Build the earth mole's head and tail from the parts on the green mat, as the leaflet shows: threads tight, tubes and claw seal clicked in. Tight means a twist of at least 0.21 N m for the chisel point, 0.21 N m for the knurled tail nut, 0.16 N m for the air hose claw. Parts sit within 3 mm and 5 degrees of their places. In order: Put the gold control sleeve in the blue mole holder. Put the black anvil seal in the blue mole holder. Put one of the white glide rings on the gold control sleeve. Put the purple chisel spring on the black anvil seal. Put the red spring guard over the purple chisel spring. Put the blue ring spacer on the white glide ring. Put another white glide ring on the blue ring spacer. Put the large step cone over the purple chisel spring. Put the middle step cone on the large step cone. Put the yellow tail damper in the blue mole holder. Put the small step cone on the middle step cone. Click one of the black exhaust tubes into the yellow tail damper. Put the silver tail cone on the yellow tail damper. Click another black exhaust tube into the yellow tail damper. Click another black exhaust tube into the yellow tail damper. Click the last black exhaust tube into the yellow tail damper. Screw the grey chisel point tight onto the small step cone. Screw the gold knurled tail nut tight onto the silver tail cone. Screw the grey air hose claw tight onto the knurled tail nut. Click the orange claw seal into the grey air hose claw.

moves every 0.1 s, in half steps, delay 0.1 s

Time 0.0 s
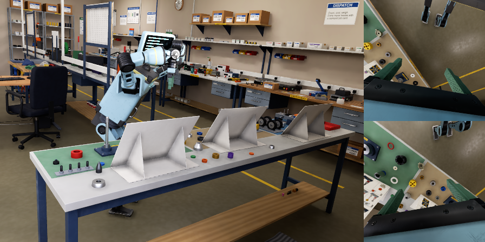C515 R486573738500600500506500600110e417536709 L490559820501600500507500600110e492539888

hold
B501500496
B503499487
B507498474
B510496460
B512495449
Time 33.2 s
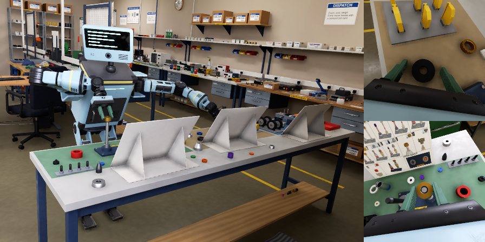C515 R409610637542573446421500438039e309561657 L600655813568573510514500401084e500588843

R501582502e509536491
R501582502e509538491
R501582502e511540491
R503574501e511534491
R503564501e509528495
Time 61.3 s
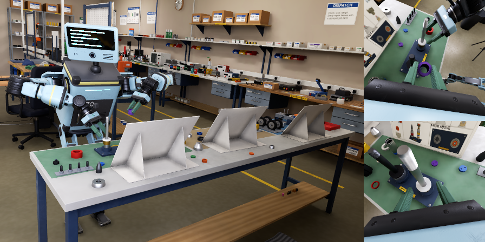C515 R401630639566573485479500402060e293572633 L434607673454573449426500567032e481564775

R423510449e417508519 L530528460
R422522443e420520522 L516514480
R421524441e425520526 L505504493
R424524442e432522526
R430522445e439522527
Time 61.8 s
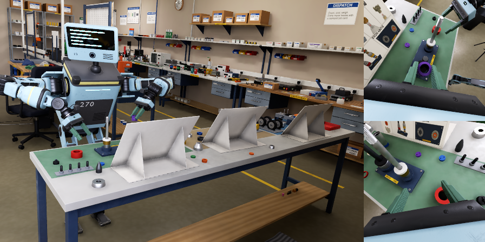C515 R378634623567573486479500402084e267576640 L439612665454573449426500567032e480569768

R442518454e455514523
R459514468
R480506484
hold
hold
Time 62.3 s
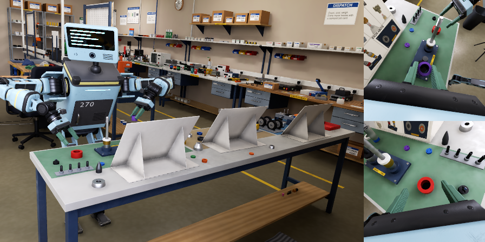C515 R369637616567573486479500402084e260578644 L439612665454573449426500567032e480569768

R500500500
R502504499 L496500497
R509520500 L481500483
R519538496 L468502467e484486463
R524552493 L467510466e483490461
R528560496 L476518474e488500470
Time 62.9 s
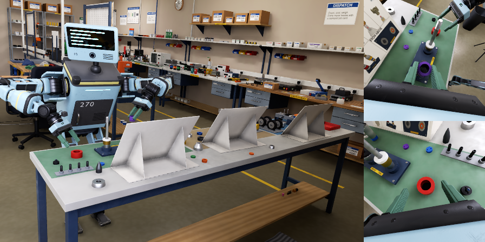C515 R372642615567573486479500402084e265579641 L434612661454573449426500567032e477567762

R524558498 L489530488e497512486
R519540496 L498536497e501516493
R511524499 L500562500e504528495
L500580500e504542495
R500498500 L500580500
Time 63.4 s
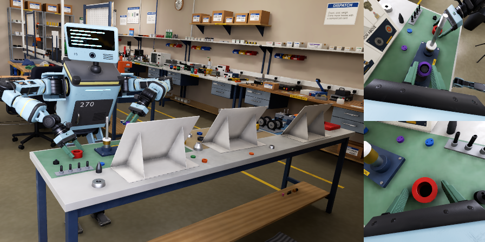C515 R377654615566573486479500402084e272581638 L432622658454573449426500567032e477571759

L502574499
L500560500
L500538500
L500518500501498497500
hold
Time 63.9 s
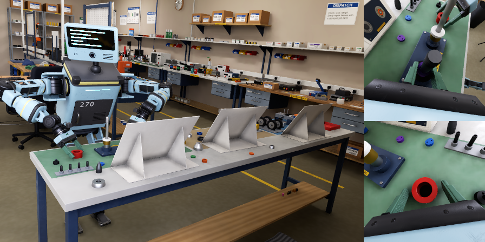C515 R377653615566573486479500402084e272581638 L432639658454572449426500567032e477580758

L501510502502500499500
hold
hold
R500500500500500500460 L500510500502500499516
R500500500500500500460
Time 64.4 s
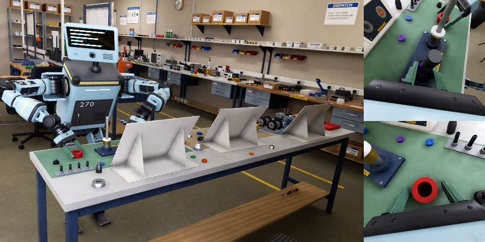C515 R377653615567573486479500402084e272581638 L432639658454572449425500567032e478580758

R501500497500500500460
R501500497500500500460
R500500500500500500460
R501500502500500500490
R499496503500500500490 L504496503
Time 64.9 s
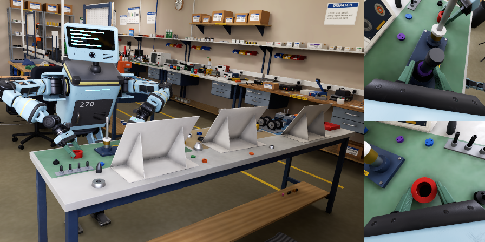C515 R377654615566573486479500402056e272581638 L432640658454573449425500567048e477581757

R500480504500500500490 L511478512
R501458511 L521460525
R504438532 L538454543500494500500
R506428556499502498500 L555460557500488500518
R515426567499504498500 L567478566500478500500e523472586
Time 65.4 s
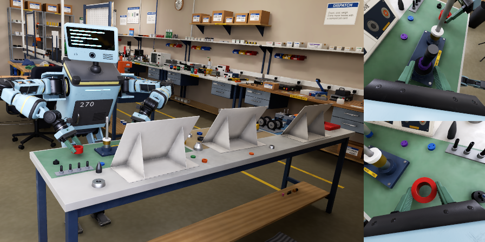C515 R377646618566574486479500402056e269579639 L437633663455573448424500565048e480577765

R523428570500506500500 L575498573500470500500
R536436572e529470491 L577508576500466500500
R546442570500504500500e551464485 L580508577500466500500
R554446568500506500500e565462482 L580508577500466500500
R559450568502506499500e575462483 L581510579501466502500
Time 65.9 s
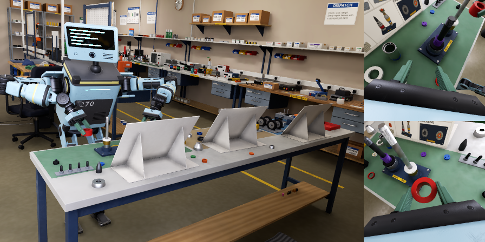C515 R385628637566573482474500403056e273572638 L457631683471573438409501542066e485572790

R564450565501506497500 L580504577500466500500
R567454563500506500500 L578508578502466499500
R571456561500506500500e601460496 L578508578502466499500
R574460559499506498500e607456507 L581510579501464502500
R579470552499506498500e605464512 L580508577500466500500
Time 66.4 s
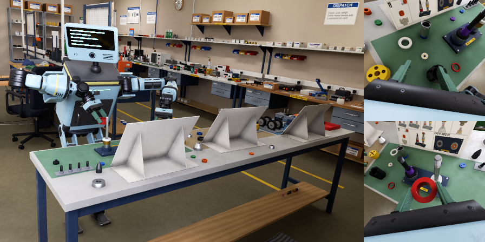C515 R402615654564573478468500405056e298562635 L478633704493573432401500511066e482576816

R582478544500506500500e606478516 L579508580500466500500
R568490528500506500500e582488516 L577508581500466500500
R550498516e558496513 L580506581500464500500
R526500506501502497500e526500506 L576506579500466500500
L577506581500466500500
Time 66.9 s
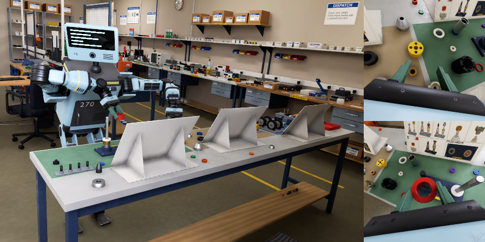C515 R421611664563573475463499407056e322556638 L500635726515573433402500478066e474583836

L577506581502466499500
L577508581502464499500
L580508581500464500500
L578508582500464500500e477518524
L577506581500466500500e481518520
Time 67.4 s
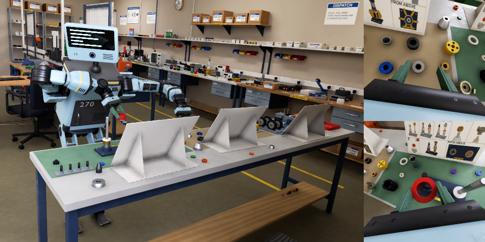C515 R422611664564573475463500407056e323556639 L524638750538573443417500445066e465590848

L575506580500468500500e485512515
L560506565500472500500e490506510
L543504547500480500500
L523500524500490500500
hold
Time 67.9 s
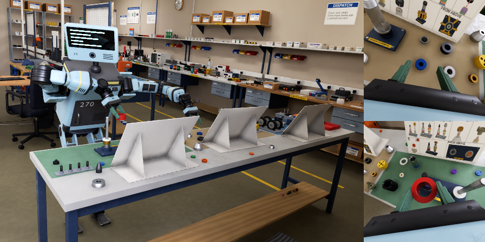C515 R422611664564573475463500407056e323556639 L540639767550573454433500426066e463591851

hold
hold
L500500500
R502498499 L502504499
R519498489 L508526489
R539498480 L516550480502498499500
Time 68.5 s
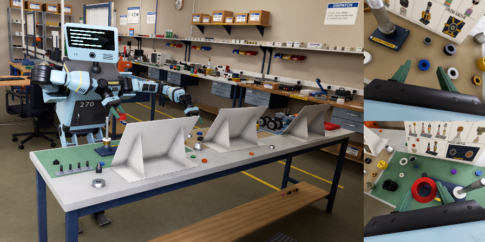C515 R424611663564573475463500407056e324557639 L541641767550573454433500426066e464591849

R553502475498500501500 L522566474
R556504473 L522568474
R537512484 L515548485
R513520495e513508502 L504522495
R498532501e506512499
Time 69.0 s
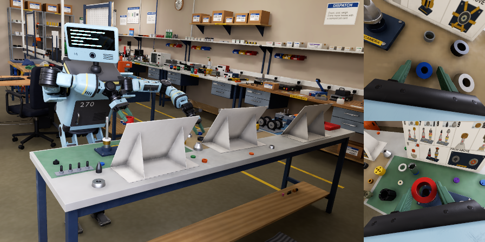C515 R435614658563573474463499407056e332560640 L545655761551573455433500425066e471587841

R498544501e507522496
R498564501e510536494
R500574500e512546493 L500502500
R498572501e512544493
R498562501e510540497
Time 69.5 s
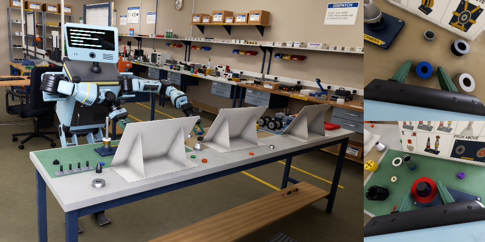C515 R435631658563573474463499407056e334569639 L545655762551573455433500425066e471587841

R498548501e505530497
R500530500e501518497
R498514501
R498504501
hold
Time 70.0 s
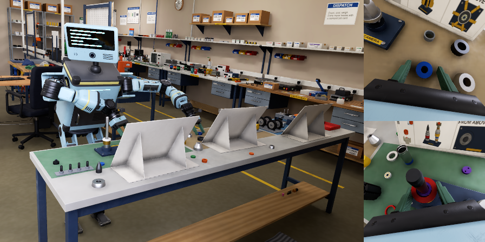C515 R435639658563573474463499407056e335574638 L545655762551573455433500425066e471587841

hold
R500502500501500502516 L500500500500500500460
L500500500500500500460
L500500500500500500460
L500500500500500500460
L500500500500500500490
L500500500500500500490
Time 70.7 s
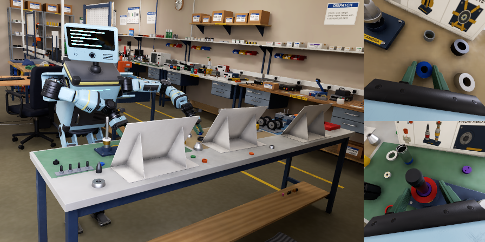C515 R435639658563573474463500407072e335574638 L544655762551573455433500425038e470587841

R492490502 L496490497500502500490
R479474507 L490470490
R459462514500504500500 L470458471498506501500
R438454521500508500500e461468492 L440458446500512500500e497498504
R422462512500514500511e451470491 L422462431500516500500e502496499
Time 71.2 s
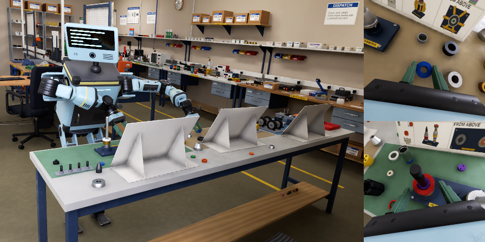C515 R426632661562573473460500408072e329570637 L538648755549573452430500429038e469587843

R409476494500522500500e443478488 L418466427500516500500
R406490468500526500500e429494485 L418470427500516500500
R412496441500522500500e417500487 L416468423500518500500
R423498424500518500500e406504488 L416468423501518502500
R430496416500514500500e403506495 L419468426500516500500
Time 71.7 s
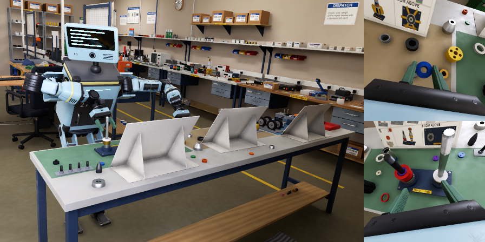C515 R405628653557573462444500417083e314567634 L517639737542573446420501439038e472586840

R432496412501514502500e403508499 L418470427500516500500
R436496410500512500500e409506505 L415470426500516500500e526484453
R445496407500512500500e421506510 L417468425500516500500e525484447
R455498404500512500500e437510510 L419472429501516502500e526478440
R466496398498512501500e455506509 L418466427498516501500e525470433
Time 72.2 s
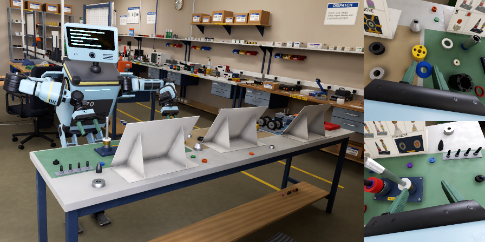C515 R387627626551573455434500425083e285570635 L492630715532573440412501453038e480579824

R477496394498512501500e473502506 L415468426500516500500
R492496392500512500500 L414470429500518500500
R504496392500512500500 L414470429500516500500
R512496395500510500500 L414470429500516500500e509466414
R516496394500508500500 L413470430500516500500e503462411
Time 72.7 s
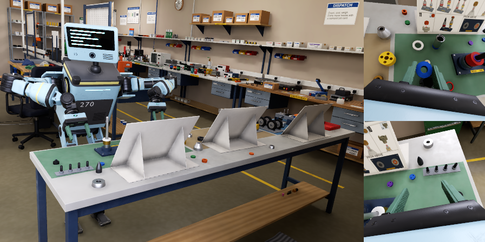C515 R385626596546574450426500432083e285570635 L469622696523573436405500467038e484571802

R520496397499508498500 L413470432500516500500e497468408
R520496397497510499500 L413470432500514500500e491470406
R518496410498508501500 L413472432498514501500e485472408
R515498432500506500500 L413472432498516501500e477472410
R511496457499504498500 L413468432500516500500e471468411
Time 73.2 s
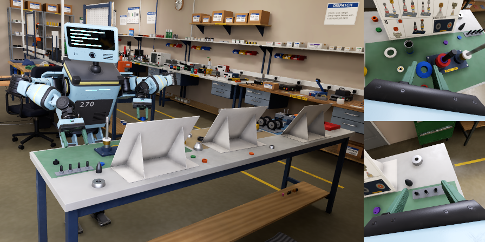C515 R389626572542574447422500437083e296571633 L448615679514573433402500480038e482564781

R505500484 L413470434500514500500e467476413
L412470433500514500500e461478414
L414472433500516500500e457482419
L412470433498516501500e452482423
L412470433498514501500e446482425
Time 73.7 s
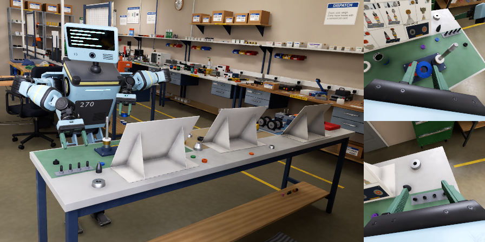C515 R390625569542573446421500438083e300572632 L424606660504574432400500494038e472557757

L424474442500514500500e447486434
L440478454500512500500
R500500500 L464486472498506501500
L484494488
hold
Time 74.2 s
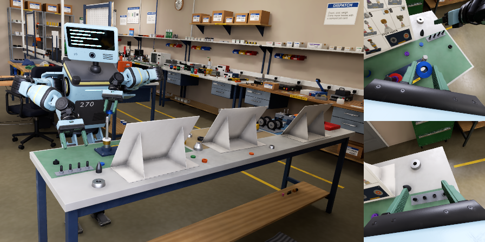C515 R390625569542573446421500438083e300571632 L408601647498573432400500503038e460554741

hold
hold
hold
L501500474
L501502449
L499510450
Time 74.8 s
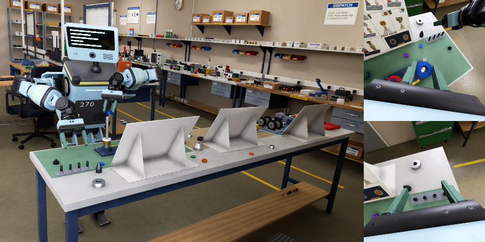C515 R390625569542573446421500438083e300571632 L408601644498573432400500503038e459554740

L501518465
L502520483
L500518496
L500510500
hold
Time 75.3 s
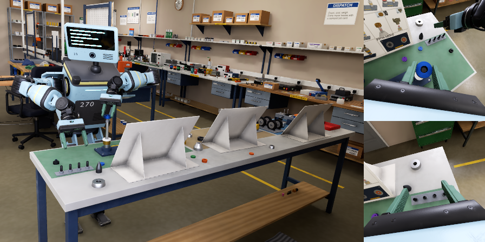C515 R390625569542573446421500438083e300571632 L408606637498573432400500503038e456558735

L500500500
hold
L500504500
L500524500
L500548500e501518493
L502570499e502526492
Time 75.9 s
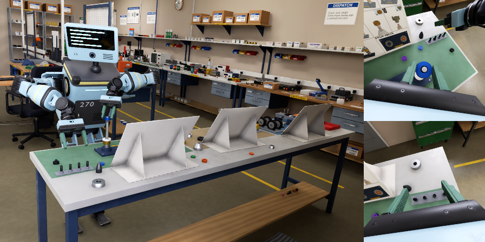C515 R390625569542573446421500438083e300571632 L408611637498573432400500503038e456561734

L502582499
L503590498
L503584498
L503566498499500498500
L503546498
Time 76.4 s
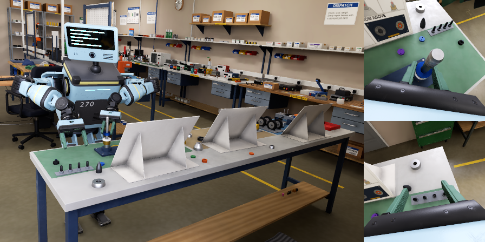C515 R390625569542573446421500438083e300571632 L408631637497573432400500503038e457571732

L503522498
hold
hold
L503504498502500499517
hold
hold
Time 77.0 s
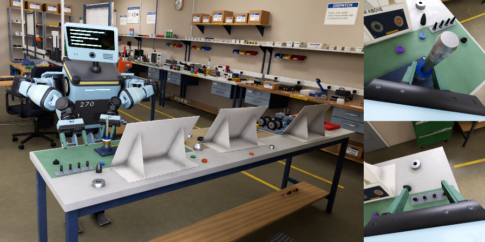C515 R390625569542573446421500438083e300571632 L408635637498573432400500503049e457575731

hold
L499496503
L501480518e508482509
L501460531e516466521
Re502502499 L503436537e518452529
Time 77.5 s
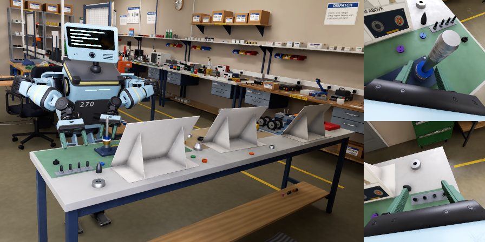C515 R390626569542573446421500438083e300571632 L408633639498573432400500504055e459571733

L504418539500500500516e519448533
L519416542500498500500e525446545
L540426546501496502500e531452556
L561450555501494502500e544470570
L577476567500494500500e554488584
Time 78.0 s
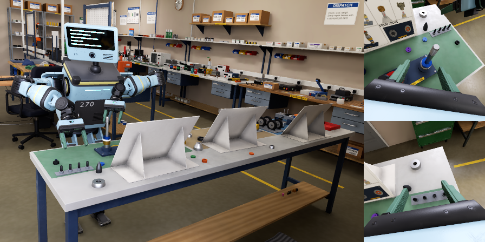C515 R390625569542573446421500438083e300572632 L413614650499573432400500502071e464560743

L585492574500492500500e554498591
L585500574502492499500e547504593
L583500575502492499500e544508599
L583500575500492500500e537510603
L583502575500492500500
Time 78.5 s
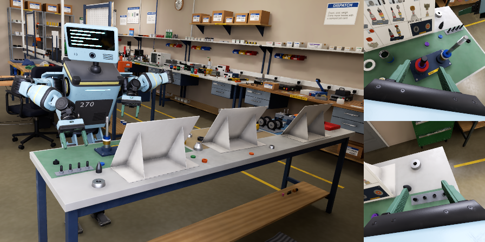C515 R390625569542573446421500438083e300572632 L435611670504573432400500495071e478559768

L584502577501492502500
L582500578501494502500e514520611
L579498580500494500500
L575500584502492499500
L572500588502492499500
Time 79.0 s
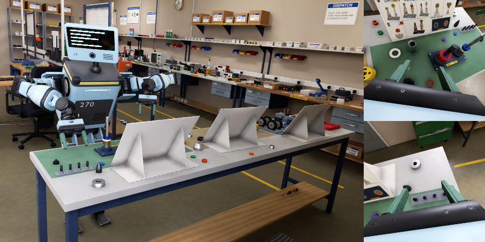C515 R390626569542573446421500438083e300572632 L457611691508573432401500488071e483565798

L567500591500492500500
L563500593500492500500
L557502597501494502500
L552500597501494502500
L550500598500492500500
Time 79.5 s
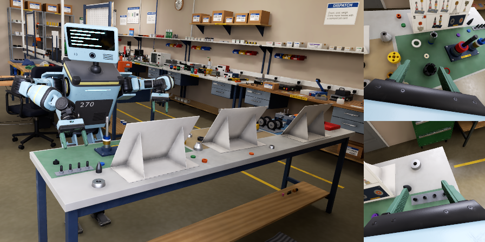C515 R390625569542573446421500438083e299572632 L475611716513573433402500481071e477577829

L550500601500492500500
L550502601500494500500e437552576
L550502601500494500500e436546570
L550500601500492500500e436538561
L550502601503492501500e440534552
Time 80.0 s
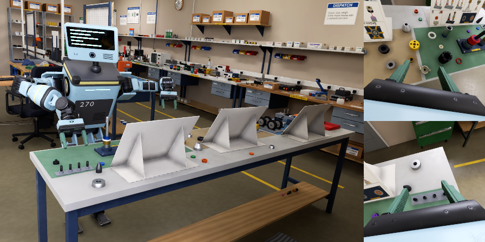C515 R390625569542573446421500438083e300572632 L490611746518573434403500474071e458592855

L549500599500492500500e445534538
L550500598500494500500e448532534
L551504600500494500500e455528525
L553510599500492500500e461522520
L554518596500492500500e466516517
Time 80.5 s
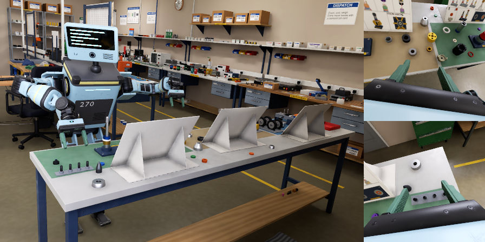C515 R390625569542573446421500438083e300571632 L502611771522573435405500468071e446600863

L556524592500492500500e473512513
L559532593502492499500e482516505
L559534589502492499500e489514501
L560542586500492500500e496506500
L560546583500492500500e503502498
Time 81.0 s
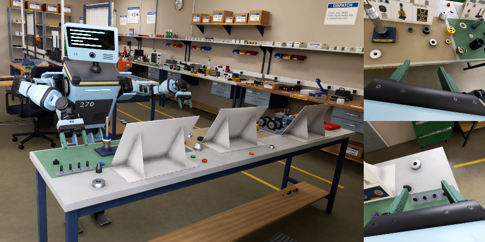C515 R390625569542573446421500438083e300571632 L518618797526573437408500462071e440604865

L562546582502492499500e509502495
L558546580502494499500e513492495
L559546581500492500500e518480495
L558546580500492500500e525486488
L548536565502494499500
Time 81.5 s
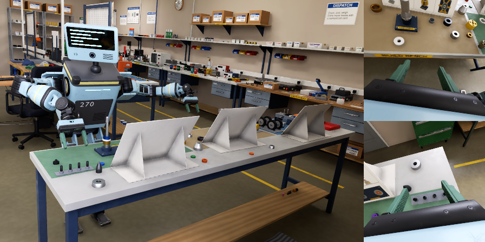C515 R390625569542573446421500438083e300571632 L534631820530573439410499456071e443602864

L534524545502496499500
L520512523
hold
hold
L500500500500498500500
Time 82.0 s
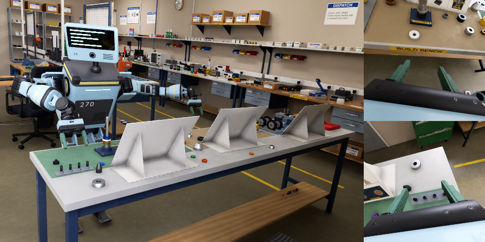C515 R390625569542573446421500438083e300572632 L542637830531573440411500454071e448601861

hold
B501500500
B509502500
B522506500
B536510500
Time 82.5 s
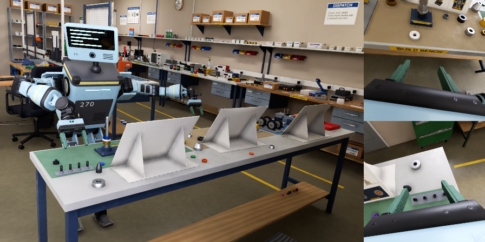C515 R392625568542573446421500438083e303572630 L543636829532573440412500453071e451601859

B547512500
L504504495 B552513501
B552513501
B547512500
B537510500
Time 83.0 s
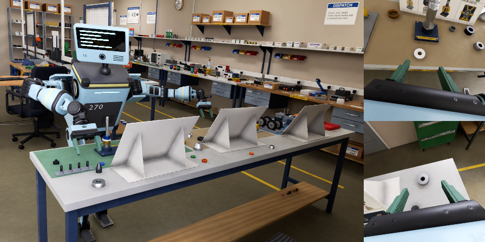C515 R414626551542573446421500438083e325572613 L565637813532573440412500453071e473601842

B522506500
B507502500
L492494507499500498500
hold
hold
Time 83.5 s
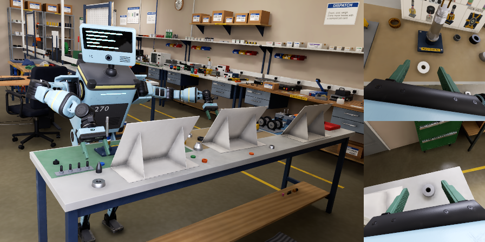C515 R420625546542573446421500438083e330572610 L571636808532573440412500453071e477601839

hold
hold
hold
L500500500
hold
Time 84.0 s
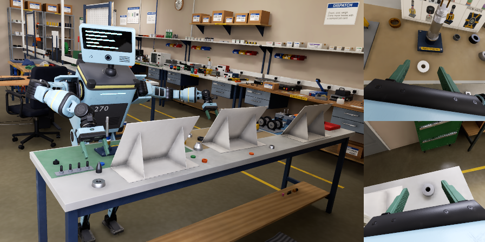C515 R421625546542573446421500438083e330572610 L571637808532573440412500453071e477601839

hold
R501524502500510500500 L502516495
R502548503500520500500 L503534489
R505560504500522500500 L506552483e505498497
R505552504500520500500 L509560479e509494495
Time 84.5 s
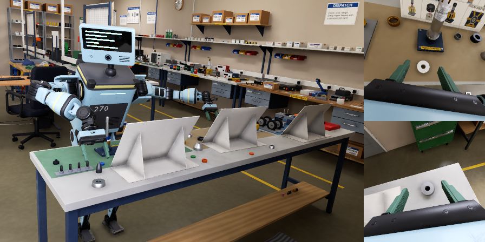C515 R421631547538573443417500444083e332573609 L572640807532573440412500453071e478602839

R504530503500512500500 L509558479e511498491
R501510502 L510548481e513494490
R499500498500502500500 L505530488
L501516497
L501508502
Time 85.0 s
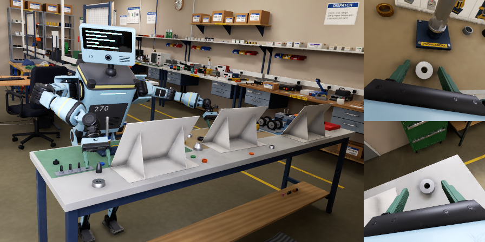C515 R422638547532573440412500453083e336576609 L574654802532573439412500453071e481600837

hold
L500500500
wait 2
L496500497
L495498496500500500460
L498498497500500500460
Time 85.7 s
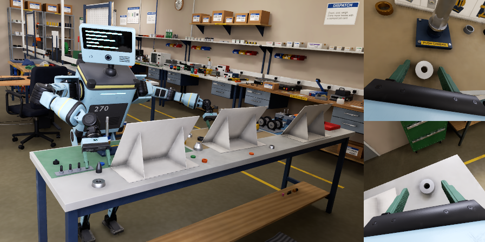C515 R422638547532573440412500453083e336576609 L574655801532573439412500453071e481601837

L500500500500500500460
L500502500500500500460
L500500500500500500490
L500500500500500500490
R500504500 L499498498500500500490
R504526491 L494482490
